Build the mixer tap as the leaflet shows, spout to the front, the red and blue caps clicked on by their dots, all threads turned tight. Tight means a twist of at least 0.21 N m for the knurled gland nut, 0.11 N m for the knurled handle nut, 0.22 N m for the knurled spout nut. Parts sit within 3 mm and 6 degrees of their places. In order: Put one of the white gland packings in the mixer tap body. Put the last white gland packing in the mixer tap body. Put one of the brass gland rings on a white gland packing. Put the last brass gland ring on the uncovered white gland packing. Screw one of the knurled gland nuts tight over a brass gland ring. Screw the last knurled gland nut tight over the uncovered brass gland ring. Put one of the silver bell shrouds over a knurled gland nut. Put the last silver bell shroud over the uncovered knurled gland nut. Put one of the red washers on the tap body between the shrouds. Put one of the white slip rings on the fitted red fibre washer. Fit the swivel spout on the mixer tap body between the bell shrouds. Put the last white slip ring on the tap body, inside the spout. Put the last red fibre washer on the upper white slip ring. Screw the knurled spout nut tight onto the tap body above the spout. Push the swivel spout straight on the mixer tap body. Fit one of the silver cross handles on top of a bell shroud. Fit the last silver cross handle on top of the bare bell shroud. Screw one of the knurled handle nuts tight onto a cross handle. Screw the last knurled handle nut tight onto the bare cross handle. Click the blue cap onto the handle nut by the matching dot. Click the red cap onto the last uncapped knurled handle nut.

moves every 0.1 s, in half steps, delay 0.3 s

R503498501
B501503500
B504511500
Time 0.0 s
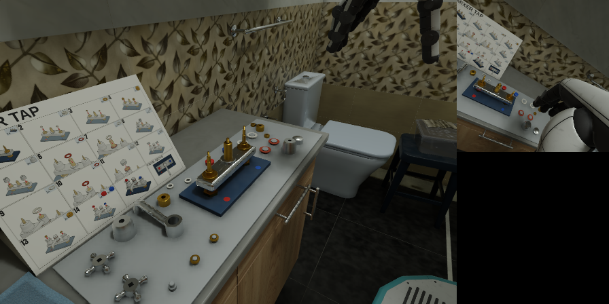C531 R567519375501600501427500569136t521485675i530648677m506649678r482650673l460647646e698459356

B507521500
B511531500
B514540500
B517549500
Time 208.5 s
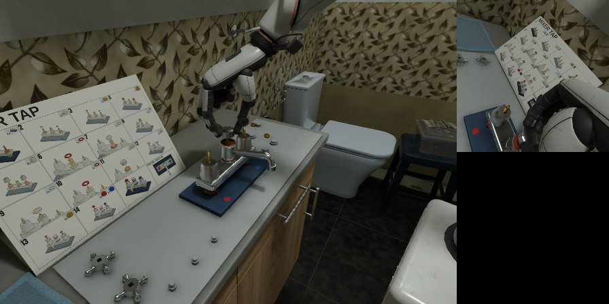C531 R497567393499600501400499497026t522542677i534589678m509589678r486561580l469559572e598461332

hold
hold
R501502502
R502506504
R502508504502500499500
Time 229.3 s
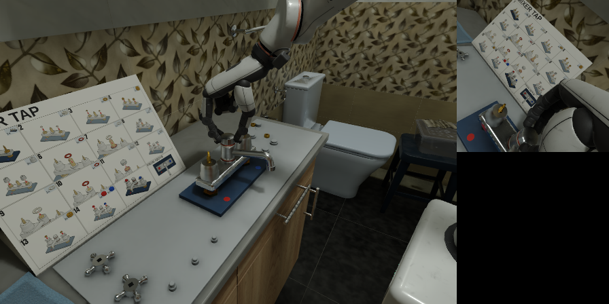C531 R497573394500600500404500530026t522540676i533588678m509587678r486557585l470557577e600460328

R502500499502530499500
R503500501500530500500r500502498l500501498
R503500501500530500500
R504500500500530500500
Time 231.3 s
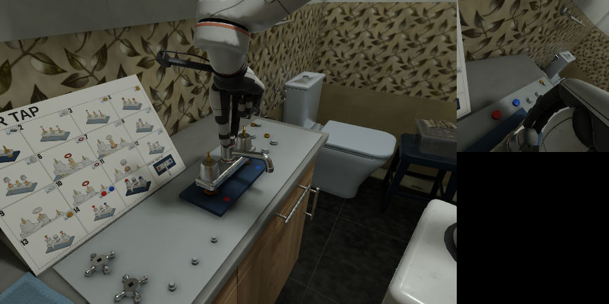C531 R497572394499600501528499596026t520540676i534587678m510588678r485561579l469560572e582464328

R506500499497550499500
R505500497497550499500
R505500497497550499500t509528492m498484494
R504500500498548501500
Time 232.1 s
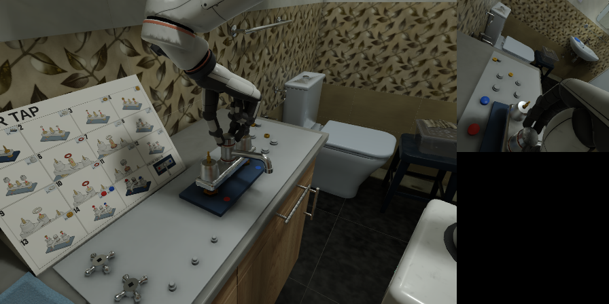C531 R498572394499600502585500552025t515541676i534586677m509588678r485561579l469560572e565475336

R505500497496536502500
R504500498498516501500
Rt514528492
hold
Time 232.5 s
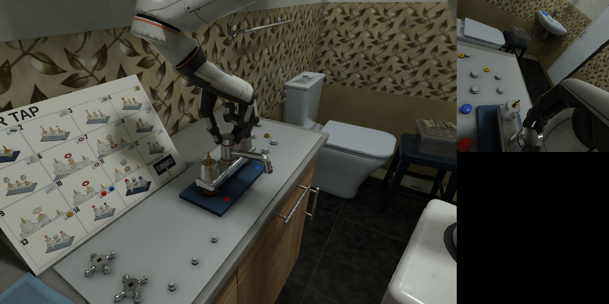C531 R498572394500600501597500522025t517540676i534586677m509587678r485561579l469560572e559480341

Rt513526492i497489496m499487494
Rt506512498i499495499m500494498
R504498498t499500500i500501500m500501500
Rt498499500
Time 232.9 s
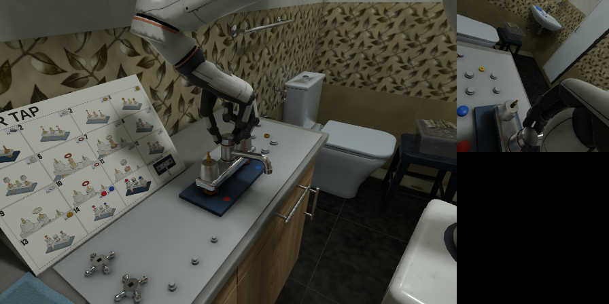C531 R498572394500600501598500521025t517540676i534586677m509587678r485561579l469560572e559480341

Rt499499500i500501500m500502500
Rt500498500i500502500m500502500
Rt500497500i500504500m500504500
R504492498500490500500t502492500i499511500m500510500r500498506l501498505
R507482496500476500500t503495500i499510500r500498505
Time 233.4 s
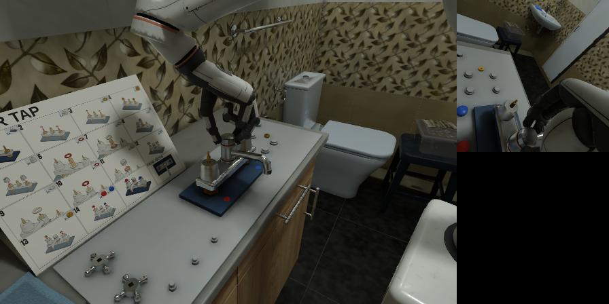C531 R498572394500600501598500521030t517538676i535589678m509589678r485561579l469560572e559481341

R518484486500468500500t503499500i499506500r501497510l500497508
R528494476500466500500t502502500l500499505
R535502471500466500500r500500505l500500504
R535500473502468499500r499500503l501500502
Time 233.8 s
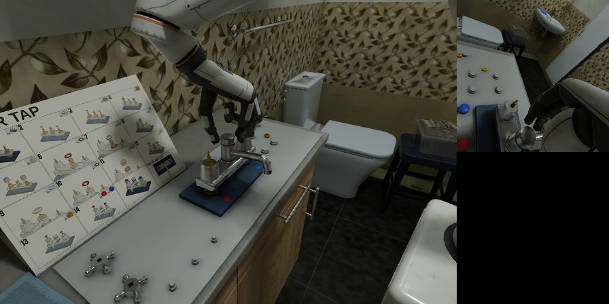C531 R498571393500600500596500529045t519531677i534598678m509598678r486559584l469558576e560478339

R538500474502468499500t501500500r499500503l501500502
R538500474500468500500l501500502
R541500474500468500500r500500502l500499502
R539502475502468499500
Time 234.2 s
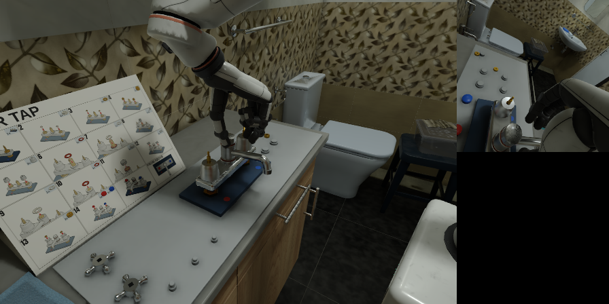C531 R506571387500600500583500555045t520533676i533600678m509600678r486557592l469556582e574468331

R528504481502472499500
R519506488500480500500l501500501
R512514498500488500500
R509526504
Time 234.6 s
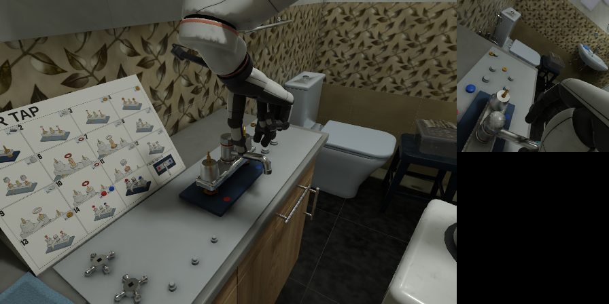C531 R513572381500600501567500574045t521533677i533600678m509600678r486557594l469555584e586463325

R506526508
R506522508
R509510509
R509502509
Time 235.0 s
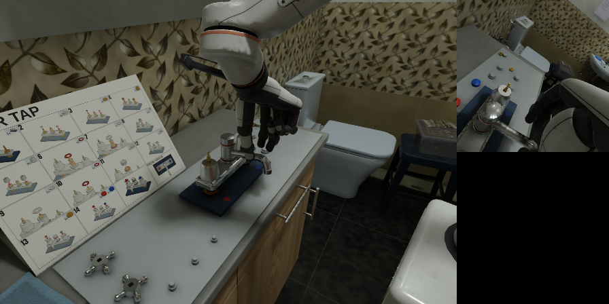C531 R516576381500600501561500579045t521533677i533600678m509600678r486557594l470556585e587463325

R511498512500492500500
R513500516500482500500
R512498519500478500500
R512498519502476499500t500506499
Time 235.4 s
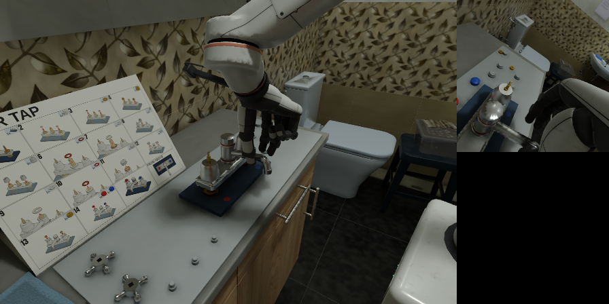C531 R517578383499600501560500580046t521532677i533600678m509600678r486557594l470556585e587462326

R510500515502482499500t500509499
Rt499512499
R501498493500508500500t499514498
R492496475500522500500t498516498
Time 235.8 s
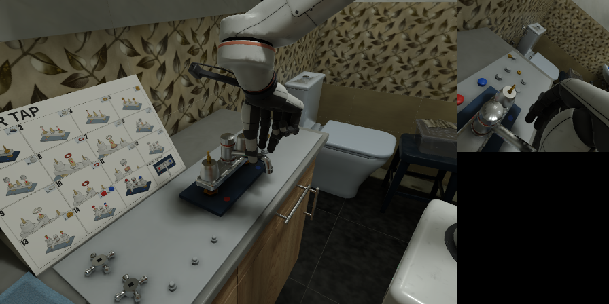C531 R518578386500600500548500588053t522525677i533600678m509600678r486557594l470556585e591461325

R490496476502520499500t498515498
Rt499511498
Rt499506499
Rt500504499
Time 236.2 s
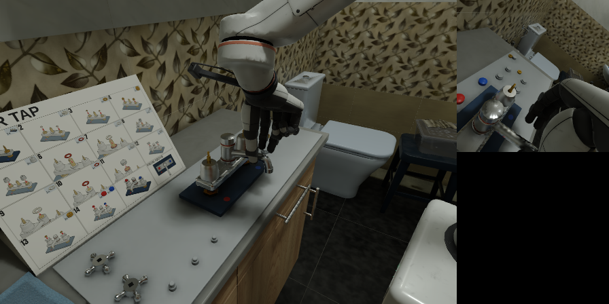C531 R517578383499600500554500584044t521535676i533600678m509600678r486557594l470556585e589462325

Rt500502500
R502498499498508501500
R501500497498516501500t500501500
R503502501500512500500t500499500
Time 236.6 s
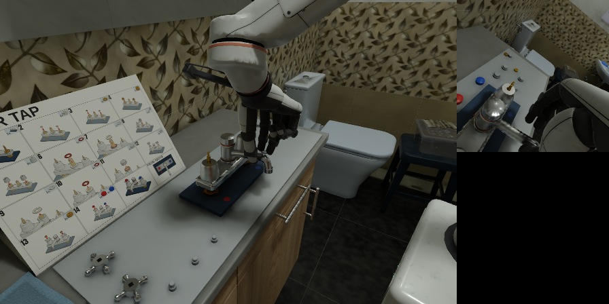C531 R516578382500600501555499583040t521538676i533600678m509600678r486557594l470556585e588462325

R505500506
R508500512500494500500t500498500
R509500513500486500500t501499500
R512498514500482500500t501500500
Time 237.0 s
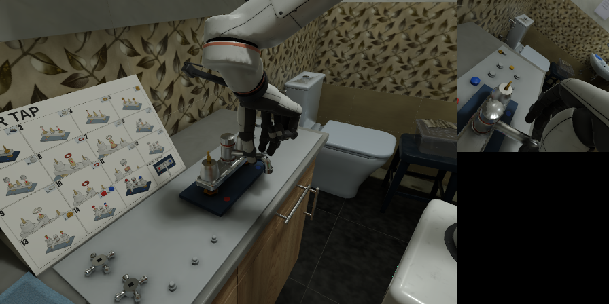C531 R516578382500600500562500579041t521537676i533600678m509600678r486557594l470556585e586463326

R511498517500480500500t501502500
R511500517502478499500
R511500517503478501500t500507499
R512500519503480501500t500511499
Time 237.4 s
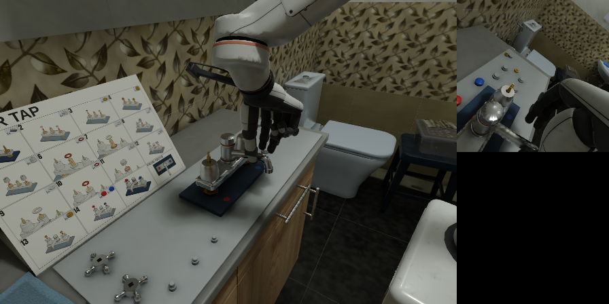C531 R518578385500600500551500586050t521528677i533600678m509600678r486557594l470556585e590462325

R510500520502480499500t499513498
R508500516502486499500t499516498
R506500508t499517497
R502500495500508500500t499518497
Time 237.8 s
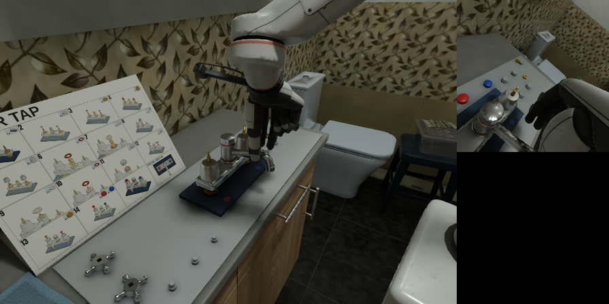C531 R519578388500600500536500593053t522525678i533600678m509600678r486557594l470556585e595460324

R495498482500520500500t499517497
R491496473500528500500t499515498
R490494472500530500500t500512498
R492496480500522500500t500506499
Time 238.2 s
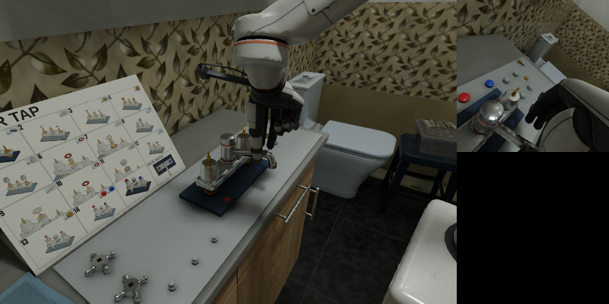C531 R518578387499600500541500591044t521534676i533600678m509600678r486557594l470556585e594461324

Rt500497501
Rt500490502
Rt501490501
R502498499t501493501
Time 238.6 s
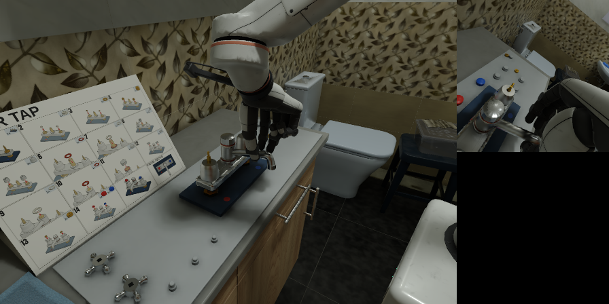C531 R516577383500600501555499584034t521544675i533600678m509600678r486557594l470556585e589462325

R502496499
R503492501
R503490501
R503490501
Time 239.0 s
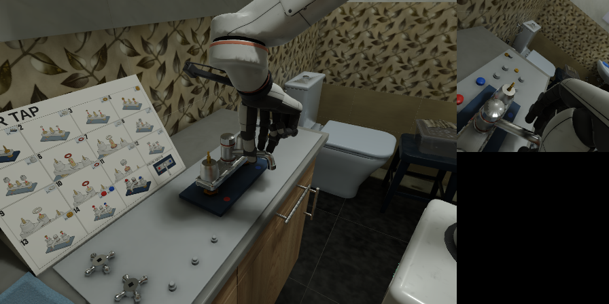C531 R516577383500600501555500584045t522534677i533600678m509600678r486557594l470556585e589462325

R502490499500488500500
R502490499500474500500
R504490500500466500500
R503490501500464500500
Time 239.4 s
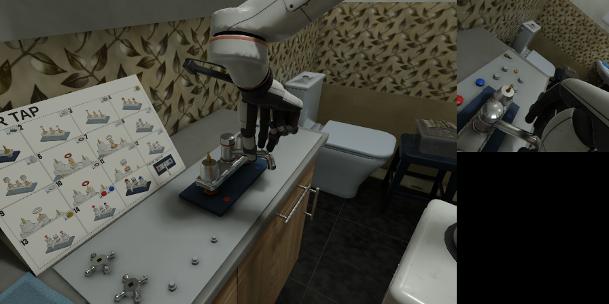C531 R516576383500600500554500584045t522533677i533600678m509600678r486557594l470556585e590462325

R503490501501470502500
R504490498501478502500
R502492499500486500500
hold
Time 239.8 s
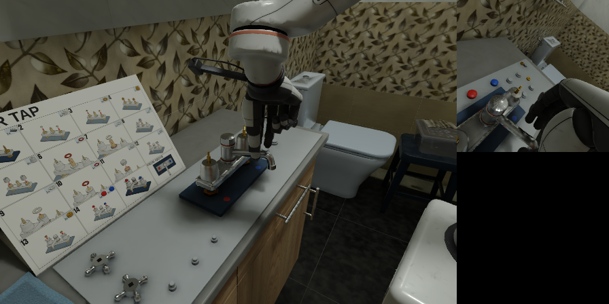C531 R516574383500600500530500595045t522533677i533600678m509600678r486557594l470556585e597460322

hold
R503500501
hold
hold
hold
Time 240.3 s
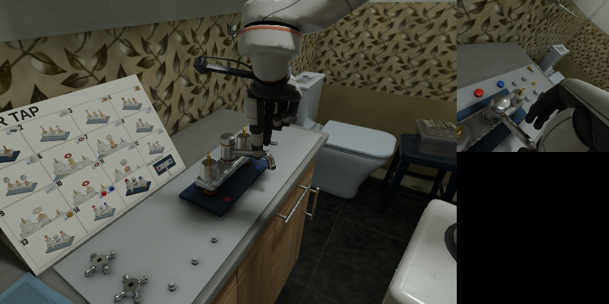C531 R516573383500600500522500597045t522533677i533600678m509600678r486557594l470556585e601459321

hold
R501498502
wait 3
Rt500497500i500504501m500498498
Rt500485502i498518503m499482487
Rt500468502i495530502m498469465
Rt500460499i492535499m500467441
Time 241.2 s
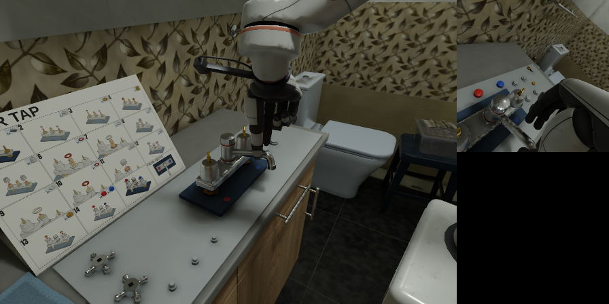C531 R516573383500600500523500597045t522533677i533600678m509599678r486557594l470556585e601459321

Rt500469497i492528496m499483452
Rt500482496i493518496m502495469
Ri496508497m502498490
Rt500497499m501500493
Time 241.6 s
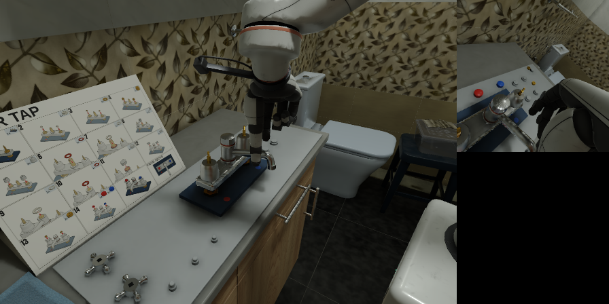C531 R516573383500600500523500597082t521496678i528636680m506563627r486557594l470556585e601459321

hold
hold
R494494485t500512502i499487502
R484490465t500518501i499482502
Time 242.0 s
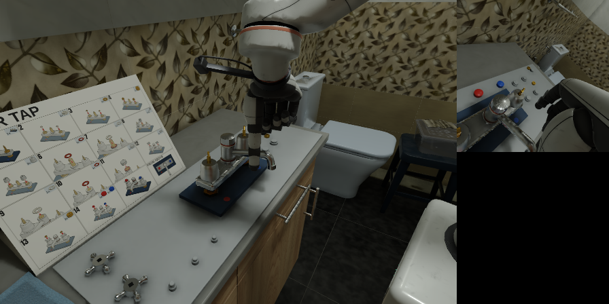C531 R516573383500600500523500597099t521484675i522648676m509561607r486557594l470556585e601459321

R465492455t500515501i500483502
R448500448t500511500i500487500
R436508445t500511500i500488500
R427510441t500513500i500489500
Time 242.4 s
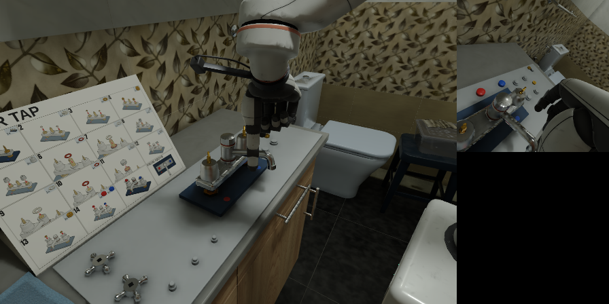C531 R515572379500600500523500597082t521496677i521636678m509562606r486557594l470556585e601459321

R423512438t500511500i500488496
R422512437t500509499i500488490
R423514438t500509494i501488483
R423514438t500510486i502489483
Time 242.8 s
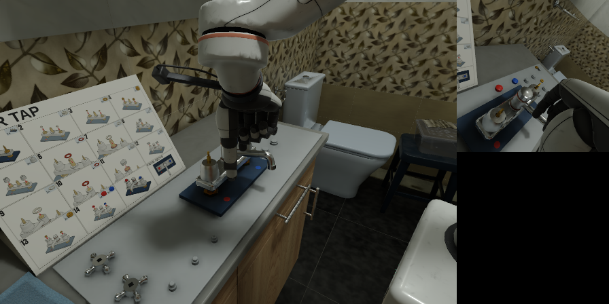C531 R499573366500600501523499597055t521513677i521618678m509562606r486557594l470556585e586462320

R424516440t501508485i501497491
R424520440t500503492i501497496
R427526445t501506491
R423530447
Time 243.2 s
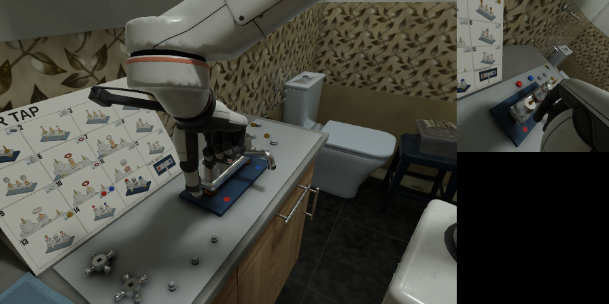C531 R482576351501600501523499597033t522527667i523600658m509562606r486557594l470556585e570469317

R423534452499490503500
R423540454499480503500t500498502
R426546462497478504500t500500502i501496499m500500498r500500498l500500499
R427550468497478504500t500500499i500500499m500500499r500500499l501500500
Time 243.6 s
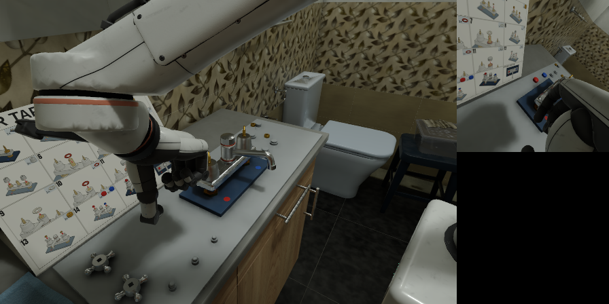C531 R464583339501600501522499598026t523533656i524599657m509562606r486557594l470556585e555479312

R433552474499478503500t500502498i500499499
R442550483499476503500t501502498i500502501m500500501r500500501
R453542493498476505500i500501501
R466532495498478505500
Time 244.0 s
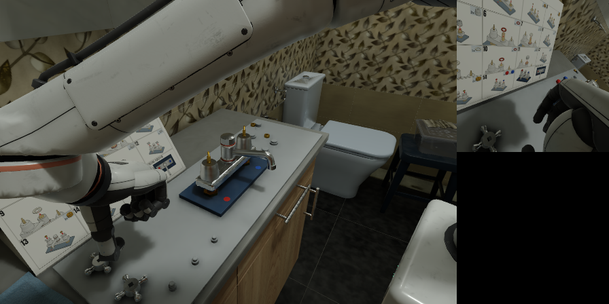C531 R448594330501600501506499600025t523533656i524597656m509562605r486557593l470556584e544491308

R479518498499484503500
R489510501499488503500
R496502502
hold
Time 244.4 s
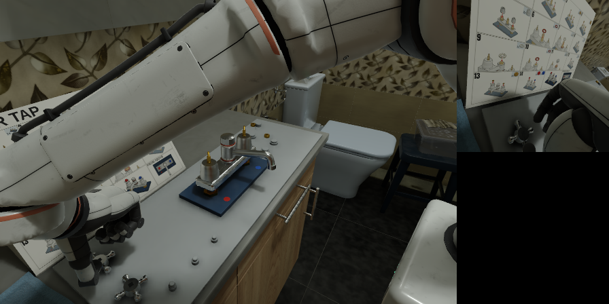C531 R439602328501600501492499600025t524534655i524598656m509562606r486557594l470556585e541495308

hold
hold
R503506501t500504500i500497500
R504512503t500506500i500495500
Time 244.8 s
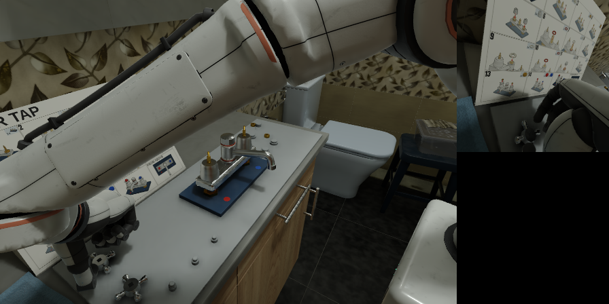C531 R437604328500600500486500599025t524534655i524598656m509562606r486557594l470556585e541496308

R505516502i500495500
R503512501i501495500
R503510501i501495500
R503506501t501501500i501495500
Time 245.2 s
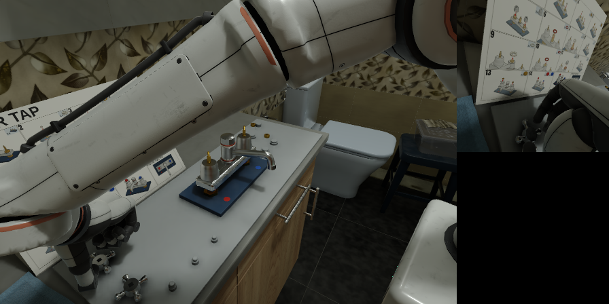C531 R437606328500600500486500599018t524539655i524595657m509562606r486557594l470556585e540496308

Rt500502500i500495500
Rt500503500i500495500
Rt500499500i500495500
Rt500501499i500498499
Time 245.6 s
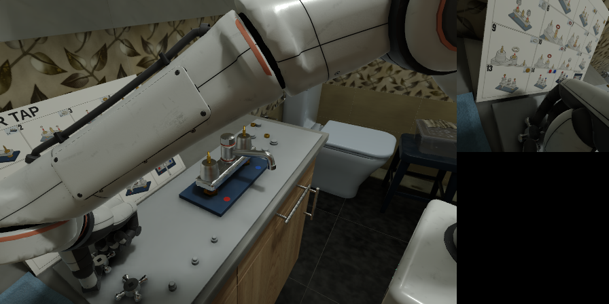C531 R437608328500600500486500599014t524541655i525590657m509562606r486557594l470556585e539497308

Rt501505498i501496497m500500497r500500497l500500497
Rt501509497i501493496m500499495r500500496l500500496
Rt501509497r500500496l501500496
Rt501510497i502491497m500500495r500500496l501501496
Rm500500495r500500496l501501496
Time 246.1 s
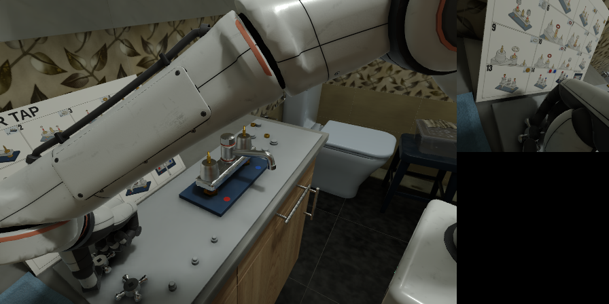C531 R437608328500600500486500599011t524541655i525586656m509562605r486557593l470556584e539497308

Rr500501496
Ri501491496m500500496r500501496l500501497
R504496498t501508497i501493496m500500496r500501496l500501497
Rt500505498i500495498m500500496r500501496l500501497
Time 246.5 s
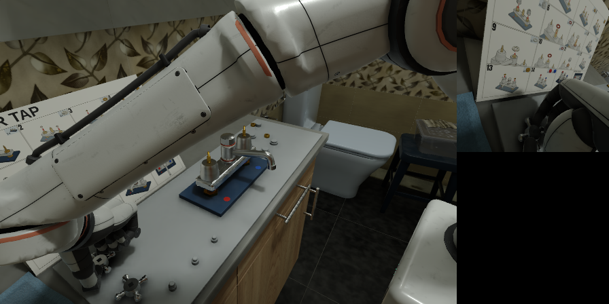C531 R437608328500600500486500599009t525543654i526586657m509562598r486557588l470557579e539497308

Rm500501496r499501496l500501497
Rr499501497
Rm500502498r499502498l500501498
R503494501
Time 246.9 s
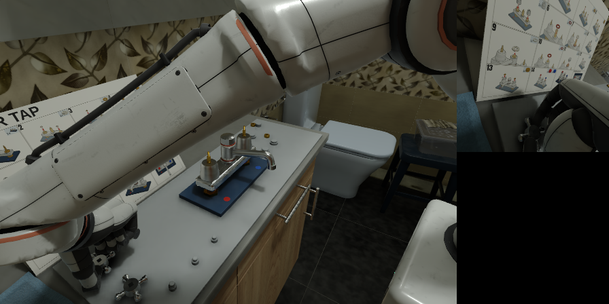C531 R437608328500600500486500599009t525543655i525586657m509561593r486558583l470558575e540497308

R503488501
R507476505500498500500
R516466514
R528454528500498500500
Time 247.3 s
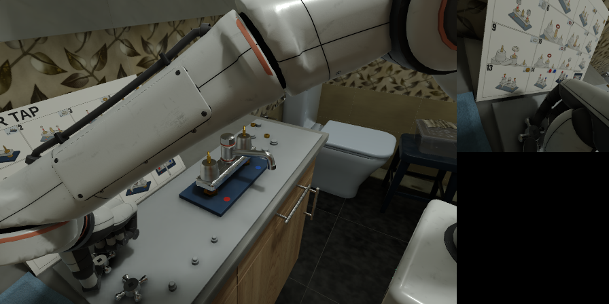C531 R437608328500600500486500599011t524543655i525586657m509564589r485560580l469559572e540497308

R537448542500498500500t501506498i501494497r500502500
R544444551500498500500t501507498i501493497
R550444562500498500500t501508497i502492496
R554446569502498499500t501509497i502491496
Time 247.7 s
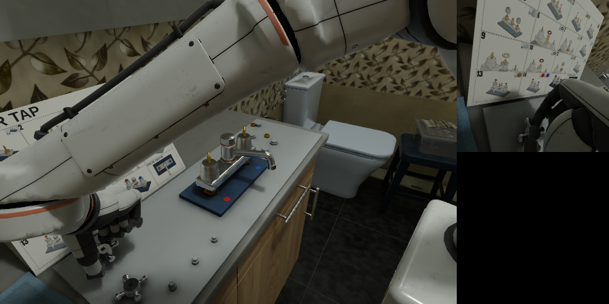C531 R441600332500600500485500599011t524543655i525586657m509564589r485560580l469559572e546488311

R555450573502498499500
R556452574
R556456574500498500500
R558458574
